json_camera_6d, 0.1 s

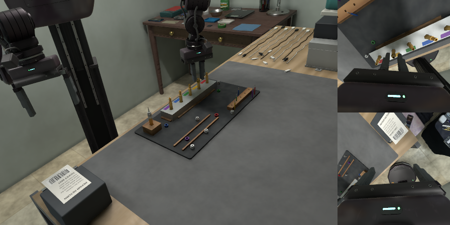R -303 -19 695, 24 88 42, -96 27 -1, 110. L 114 -138 1028, 13 83 54, -94 28 -20, 21. Base. Camera 539, -13 -83 -54
{"right": {"position": [-0.303, -0.019, 0.695], "rotation": [0.121, 0.398, -0.909, -0.962, 0.272, -0.009], "gripper": 0.110}, "left": {"position": [0.114, -0.138, 1.028], "rotation": [0.318, 0.480, -0.817, -0.939, 0.277, -0.203], "gripper": 0.021}, "base": [0.000, 0.000, 0.000]}

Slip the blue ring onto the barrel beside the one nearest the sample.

{"right": {"position": [-0.303, -0.019, 0.695], "rotation": [0.121, 0.399, -0.909, -0.962, 0.272, -0.009], "gripper": 0.110}, "left": {"position": [0.109, -0.148, 1.015], "rotation": [0.252, 0.499, -0.829, -0.959, 0.242, -0.146], "gripper": 0.021}, "base": [0.000, 0.000, -0.001]}
